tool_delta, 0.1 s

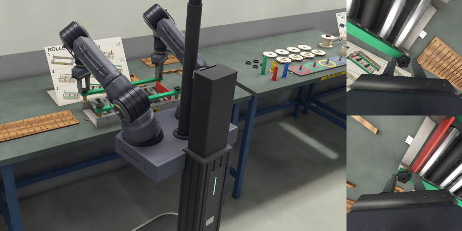R -24 864 1967, 0 100 0, -38 0 -92, 43. L -382 864 1739, 0 100 0, -49 0 -87, 43. Base. Camera 981, 3 49 87, 100 -6 0

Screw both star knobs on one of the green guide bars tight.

R500499501500500448500 L500500500500500448500 B500500500
